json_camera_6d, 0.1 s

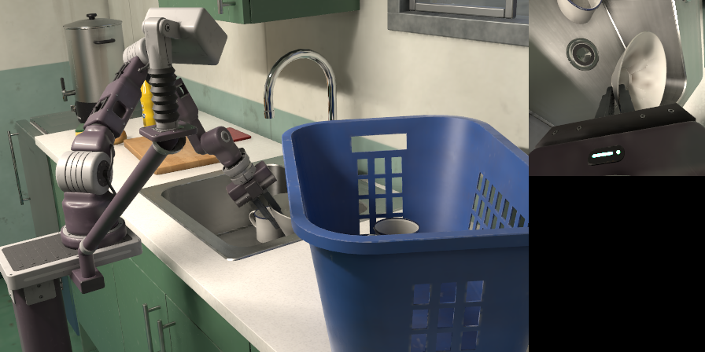R 35 108 1664, 56 75 36, 81 -59 -4, 13. Camera 793, -6 -94 -33
{"arm": {"position": [0.035, 0.108, 1.664], "rotation": [-0.183, -0.313, 0.932, 0.810, -0.586, -0.038], "gripper": 0.013}}

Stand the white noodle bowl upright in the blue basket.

{"arm": {"position": [0.034, 0.105, 1.662], "rotation": [-0.181, -0.313, 0.932, 0.804, -0.594, -0.043], "gripper": 0.000}}
